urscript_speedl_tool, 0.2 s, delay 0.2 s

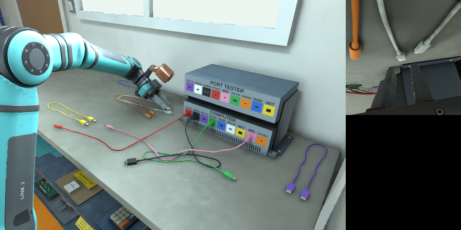R -26 428 919, 71 62 -33, 42 0 91, 23. Base. Camera 465, 1 46 89, 100 -1 0

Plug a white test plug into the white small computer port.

speedl(in_tool([0.005, -0.003, 0.007, -0.02, -0.04, 0.02]), a=5)
rq_move(254)
set_base([0.000, 0.000, 0.00])
